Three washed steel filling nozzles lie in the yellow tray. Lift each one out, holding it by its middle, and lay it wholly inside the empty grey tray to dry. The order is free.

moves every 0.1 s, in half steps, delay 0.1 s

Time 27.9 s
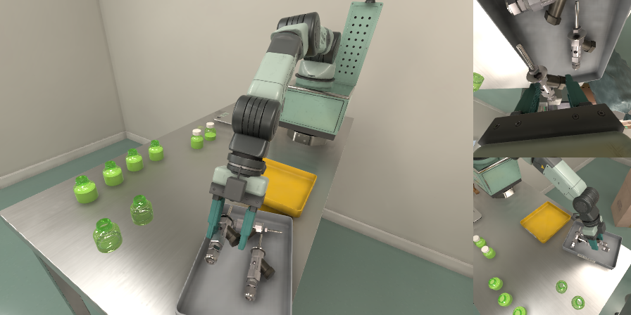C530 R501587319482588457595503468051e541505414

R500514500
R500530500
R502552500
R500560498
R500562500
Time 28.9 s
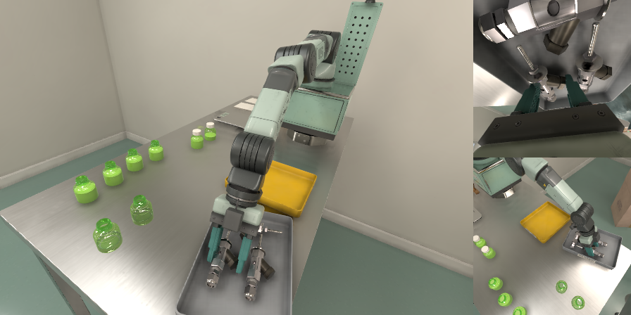C530 R501605319482588457595503468051e542521413

hold
R500502502
hold
hold
hold
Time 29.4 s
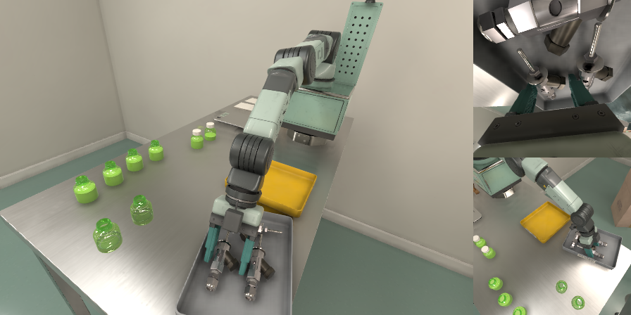C530 R501606319483588457595503469063e542522413

R504482507
R508462518500502500460
R511444531502512499460
R515440539505522495460
R516448537510534492466
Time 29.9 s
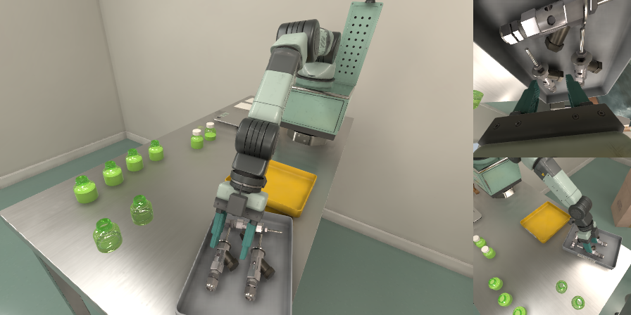C530 R503597324481589458593503464046e541508414

R512464536513544489500
R517474533514548487500
R519478533512550486500
R522482536510552484500
R522484536508552483500
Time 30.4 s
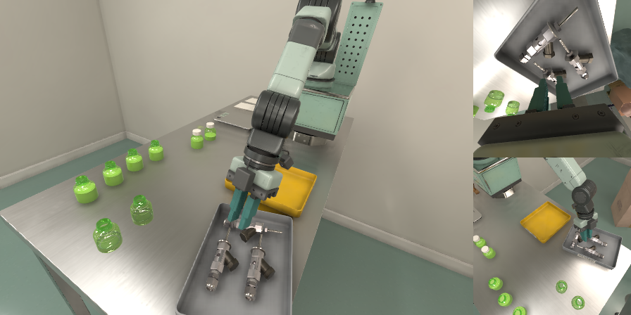C530 R507589333478595476571499429019e549494412

R526488535506550483500e510478502
R528494536504548483500
R528498538504550483500
R529498534502552482500
R531500534500552482500
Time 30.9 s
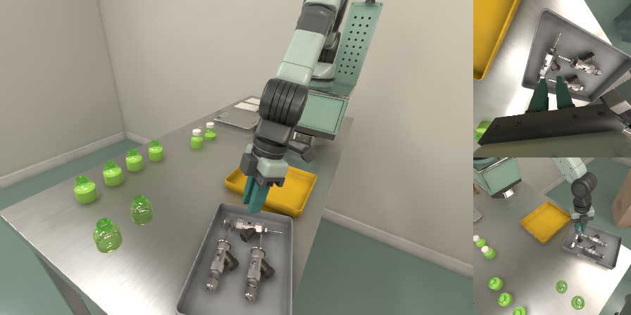C530 R515586342485598489531494405019e553487412

R531500532498550483500
R533502535496550483500
R531502532496548484500
R527506531497536489500
R522506526498522493500
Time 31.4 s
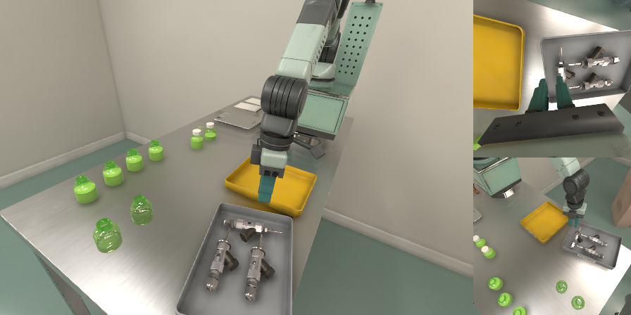C530 R523587351496599491485490402019e554480414

R513504515
hold
hold
hold
R500524500500500500500
R500550500500502500500
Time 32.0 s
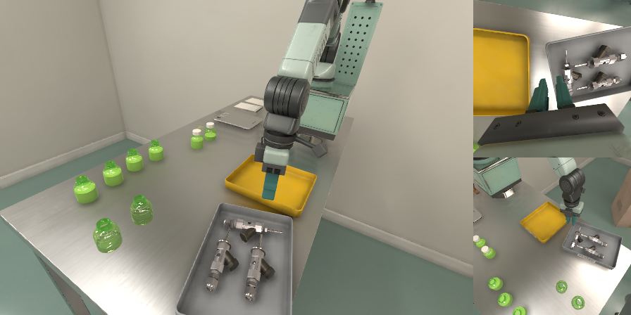C530 R525588354497599490479490403019e555477416

R499568498
R498570493
R499556496
R499536498
R499518498
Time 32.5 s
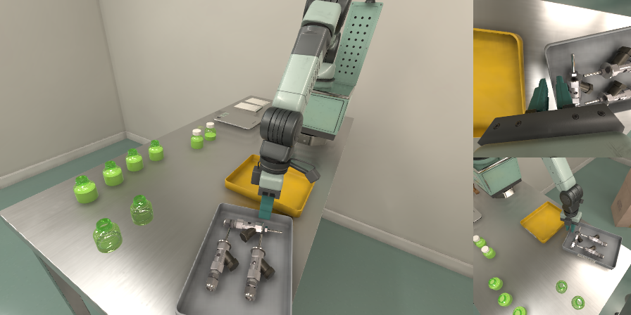C530 R525603353497600490478490403019e554488412

hold
hold
R500498500500502500481
hold
hold
hold
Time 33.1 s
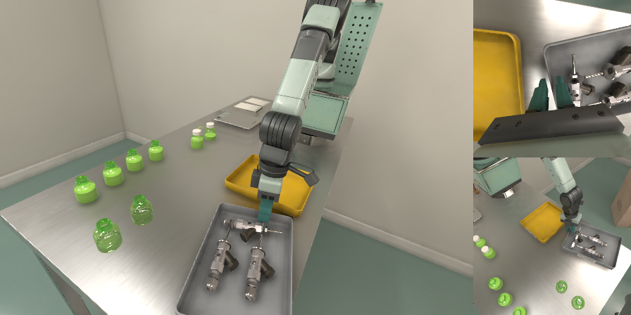C530 R525605353497599490477490403015e554490411

R500500500
R500500498498500500500
hold
hold
R498500491
